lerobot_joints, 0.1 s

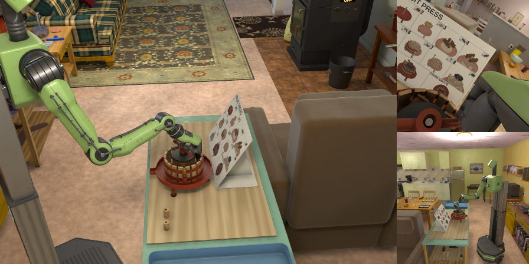R joints 13 16 89 -67 31, 566 -306 202, 5 3 -100, 88 -48 3, 0, tips 21 44 80, 17 49 125, 6 43 75, -10 41 66. Torso joints 929. Base. Camera -197 -1507 1292, 45 69 -57, 83 -56 -1
{"j1.pos": 13.3, "j2.pos": 16.4, "j3.pos": 88.9, "j4.pos": -66.8, "j5.pos": 31.0, "grip.pos": 0, "thumb_x.pos": 21.2, "thumb_y.pos": 44.3, "thumb_z.pos": 80.1, "index_x.pos": 17.0, "index_y.pos": 48.8, "index_z.pos": 124.7, "middle_x.pos": 6.0, "middle_y.pos": 43.4, "middle_z.pos": 74.5, "ring_x.pos": -10.2, "ring_y.pos": 40.5, "ring_z.pos": 66.1, "t1.pos": 928.7, "forward.pos": 0.0, "left.pos": 0.0, "turn_left.pos": 0.0}

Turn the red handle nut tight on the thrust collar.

{"j1.pos": 11.1, "j2.pos": 17.2, "j3.pos": 91.5, "j4.pos": -67.5, "j5.pos": 32.6, "grip.pos": 0, "thumb_x.pos": 21.3, "thumb_y.pos": 44.9, "thumb_z.pos": 80.4, "index_x.pos": 16.5, "index_y.pos": 48.4, "index_z.pos": 124.2, "middle_x.pos": 6.6, "middle_y.pos": 43.2, "middle_z.pos": 74.7, "ring_x.pos": -10.2, "ring_y.pos": 40.6, "ring_z.pos": 66.0, "t1.pos": 928.7, "forward.pos": 0.0, "left.pos": 0.0, "turn_left.pos": 0.0}
